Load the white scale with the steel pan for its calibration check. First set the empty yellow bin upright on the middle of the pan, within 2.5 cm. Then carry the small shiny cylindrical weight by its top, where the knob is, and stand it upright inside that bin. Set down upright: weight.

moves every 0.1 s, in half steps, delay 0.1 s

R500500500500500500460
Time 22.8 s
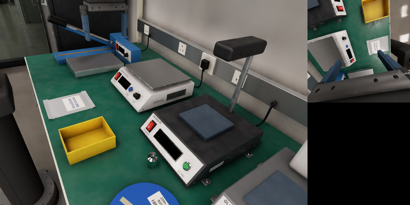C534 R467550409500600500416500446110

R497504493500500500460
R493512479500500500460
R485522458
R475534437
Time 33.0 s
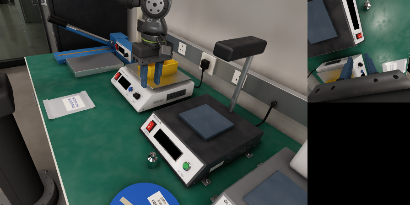C534 R504576378500600500416500446036

R513506399
R512514397
R510526403
R509540410
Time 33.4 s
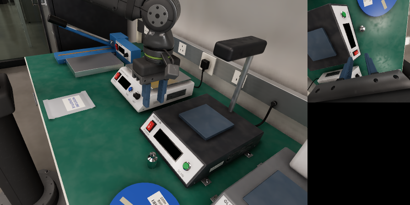C534 R507579356500600500416500446036

R510558425
R508572441
R504572465
R501562482
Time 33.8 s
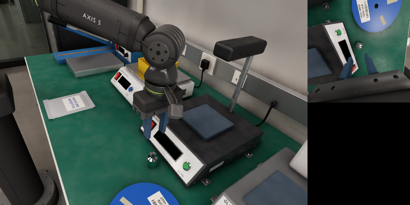C534 R508594343499600500416500446036

R501546493
R501530497
R500514500
hold
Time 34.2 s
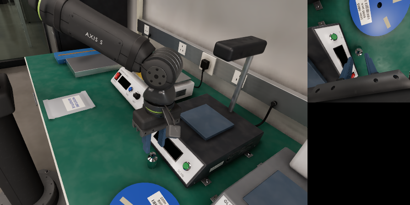C534 R508601342500600500416500446036

hold
hold
R500512500
R500524500
R500532500
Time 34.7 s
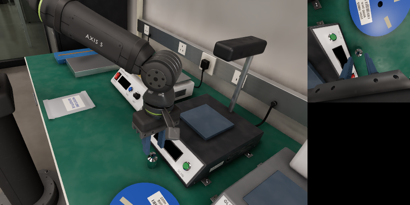C534 R508604342500600500416500446036

R500532500
R500526500
R500516500
hold
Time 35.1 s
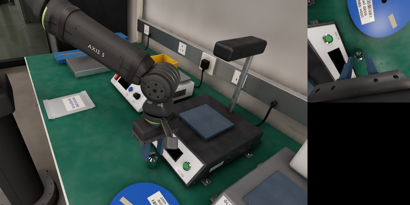C534 R508609342500600500416500446036

hold
R500500500500500500464
hold
hold
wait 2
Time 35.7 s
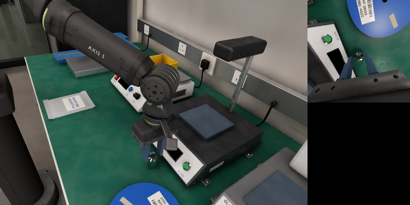C534 R508609342500600500416500446033

hold
hold
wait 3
R500484500
R500464500
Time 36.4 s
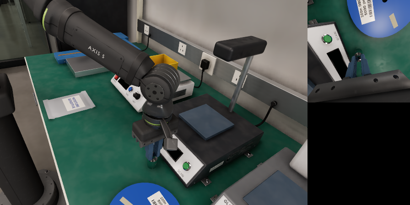C534 R508608342500600500416500446014

R503436501
R502416504
R501400511
R500398520
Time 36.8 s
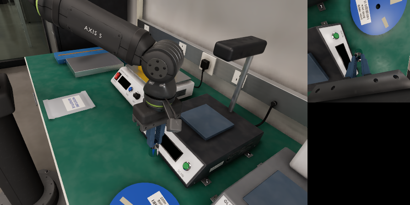C534 R508591343500600500416500446014

R501402535
R502412552
R502424572
R503442587
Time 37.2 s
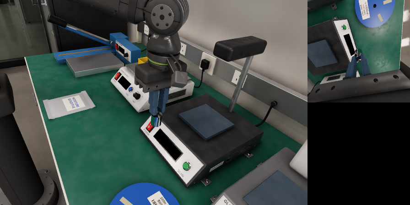C534 R509572354500600500416500446014

R502466596
R502480600
R504490604
R502496605
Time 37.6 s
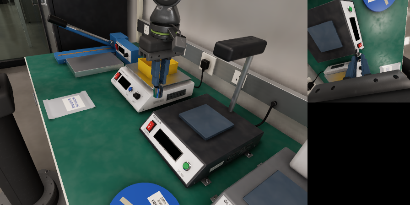C534 R509567377500600500416500446014

R502500605
R503500607
R504498608
R503498607
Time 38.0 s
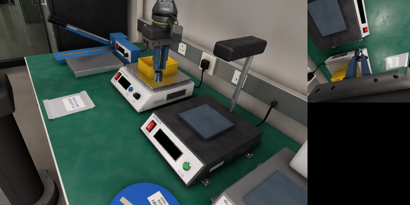C534 R510567400500600500416500446014

R502498605
R504500608
R503500607
R502502605
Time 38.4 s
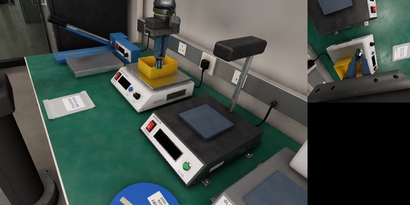C534 R511567424500600500416499446014

R503504602
R503508598
R502510585
R502516567
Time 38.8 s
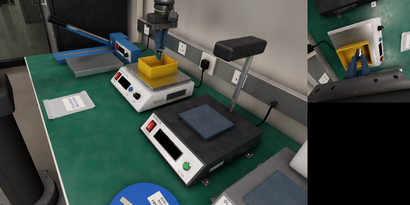C534 R511569445500600500416500446014

R500518544
R501518522
R499510507
hold
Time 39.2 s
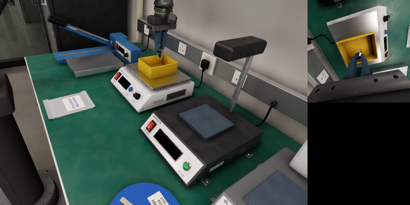C534 R511572451500600500416500446014

R500498500
hold
hold
R500506500
R500516500
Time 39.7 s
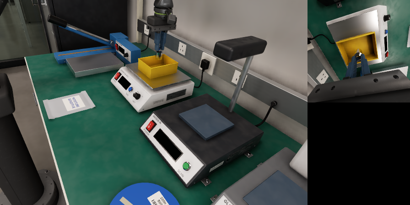C534 R511573451500600500416500446014

R500526500
R500532500
R500534500
R500530500
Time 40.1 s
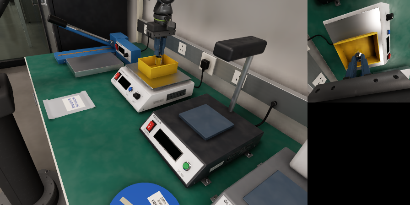C534 R512580451500600500416500446014

R500524500
R500520500
R500516500
R500512500
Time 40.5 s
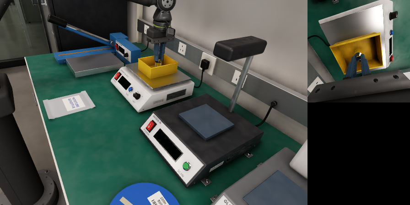C534 R512585451500600500416500446014

R500510500
R500506500
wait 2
R500502500500500500522
hold
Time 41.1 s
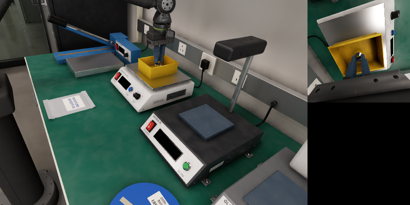C534 R512586451500600500416500446014

hold
hold
hold
hold
R500492500
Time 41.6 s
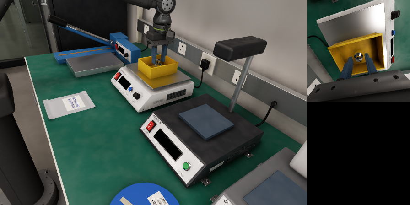C534 R512586451500600500416500446036

R500480500
R497460499
R495438498
R478428495
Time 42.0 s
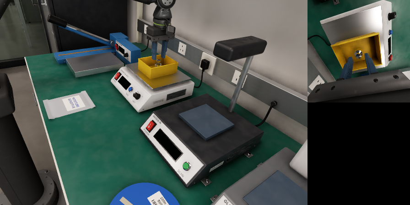C534 R511578451500600500416500446036

R452434487
R440450484
R440466484
R453482489
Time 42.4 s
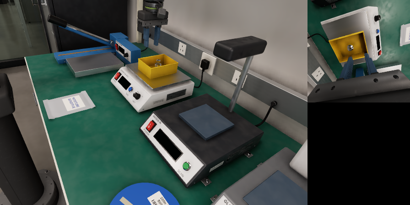C534 R499566448500600500416500446036

R468490493
R482496495
hold
R497500499
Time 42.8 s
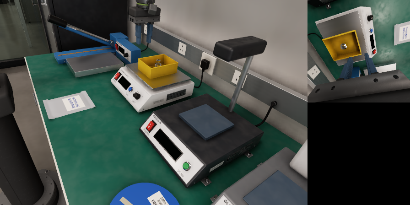C534 R495565447500600500416500446036

hold
hold
hold
hold
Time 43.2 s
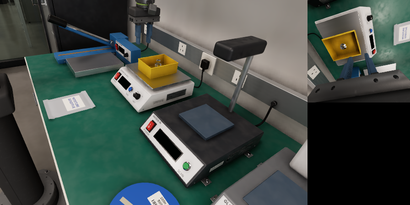C534 R495565447500600500416500446036

hold
hold
hold
hold
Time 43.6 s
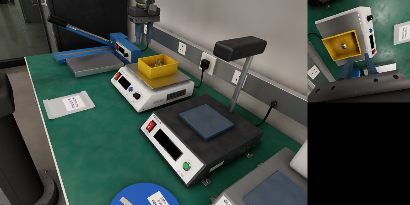C534 R495565447500600500416500446036

done
